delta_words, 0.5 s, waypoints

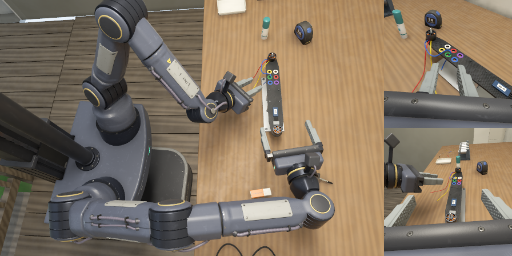R 156 731 288, -12 23 97, 99 0 12, 110. L 91 800 471, 70 43 57, 63 0 -78, 30. Camera 913, -12 92 38, 99 13 0

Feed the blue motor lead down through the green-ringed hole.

done
